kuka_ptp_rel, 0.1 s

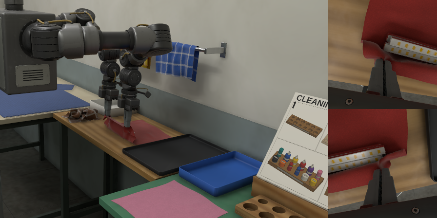R joints 94 18 -116 107 -66 -1 1, 457 -141 79, -5 0 -100, -6 -100 0, 2. L joints 97 2 -121 97 -59 7 2, 467 43 79, -5 0 -100, -3 -100 0, 2. Torso joints 746. Base. Camera -409 -1453 598, 61 75 -27, 78 -62 5

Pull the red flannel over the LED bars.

R: PTP_REL {A1 -0.05, A2 0.19, A3 0.03, A4 -0.47, A5 0.14, A6 0.45, A7 -0.68}
R: GRIP(0.0)
L: PTP_REL {A1 -0.01, A2 -0.28, A3 -0.07, A4 -0.70, A5 -0.13, A6 0.57, A7 -0.52}
L: GRIP(2.9)
